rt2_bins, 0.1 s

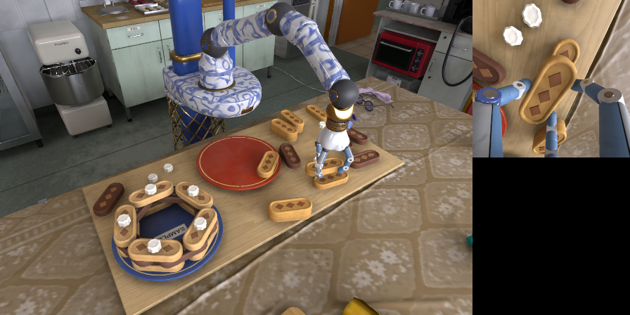R 666 16 85, 0 0 -100, 95 -30 0, 67, tips 0 -43 147, 35 21 146, -35 21 146. Base. Camera 1100 -638 706, -64 45 -62, 58 81 -1

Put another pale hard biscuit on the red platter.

0 118 114 131 128 128 122 168 128 128 128 128 128 128 128 128 128 128 128 128
